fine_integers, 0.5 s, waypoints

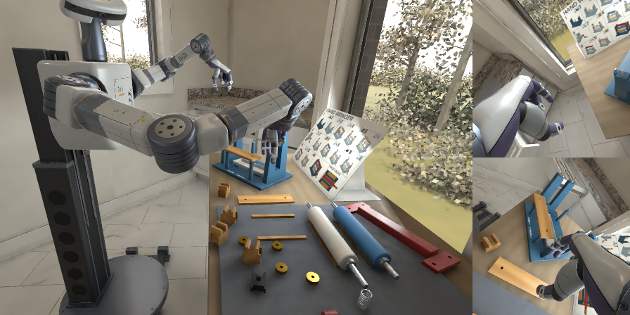R 618 -161 995, 0 0 -100, -8 100 0, 63, tips 15 8 124, 24 86 126, 6 86 125, -10 40 66, -22 39 60. L 470 349 1151, 0 0 -100, -98 -20 0, 25, tips 15 -19 124, 15 -75 125, 6 -43 74, -10 -41 66, -22 -39 60. Base. Camera 449 -893 1258, 8 93 -35, 100 -7 4
61777,-16069,99515,-1189,31387,24,6325,1509,760,12435,2394,8589,12556,633,8580,12548,-1021,4034,6592,-2159,3932,5961,47024,34949,115056,24347,-19804,36,2544,1490,-1874,12425,1527,-7500,12526,629,-4336,7441,-1006,-4056,6585,-2163,-3887,5952,0,0,0

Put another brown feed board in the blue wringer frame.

61807,-16071,84452,-1125,31374,39,6341,1517,736,12434,2390,8622,12553,629,8665,12550,-1032,4041,6545,-2088,3948,5909,47032,34959,115030,24347,-19801,37,2489,1504,-1878,12400,1552,-7463,12548,629,-4344,7470,-1010,-4062,6560,-2140,-3880,5950,1,-4,1
